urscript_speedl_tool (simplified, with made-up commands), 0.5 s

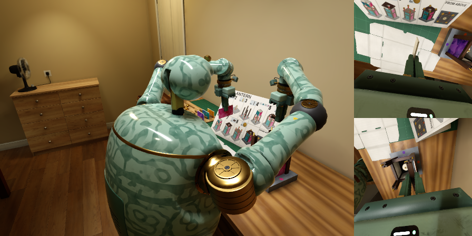R 413 390 867, -4 100 7, 90 1 43, 11. L 223 407 1068, 6 100 3, 43 0 -90, 2. Base. Camera 660, -2 39 92, 100 6 0

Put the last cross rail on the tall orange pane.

right: speedl(in_tool([0.000, 0.000, 0.000, 0.00, 0.00, 0.00]), a=5)
right: rq_move(255)
left: speedl(in_tool([0.000, 0.000, 0.000, 0.00, 0.00, 0.00]), a=5)
left: rq_move(255)
set_base([0.015, -0.015, 0.001])
